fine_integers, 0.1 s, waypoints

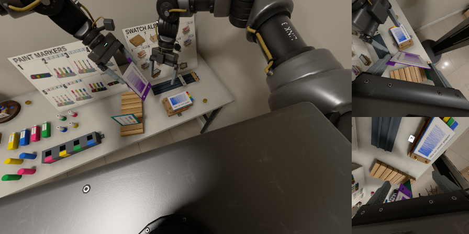R 535 -83 986, -32 31 -90, -70 -72 0, 110. L 519 53 1079, -31 -46 -83, -83 56 0, 99. Base. Head -18 65. Camera 109 -19 1428, 41 -13 -90, -30 -95 0
53469,-8294,98633,-26864,10919,6312,10996,51916,5258,107950,12176,-22899,3678,9903,0,0,0,-3096,11292

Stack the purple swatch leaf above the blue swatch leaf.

57198,-8057,102984,-22084,14764,7813,10991,53304,1932,105735,16483,-17873,7391,9331,38,-1,-2,-3096,11292
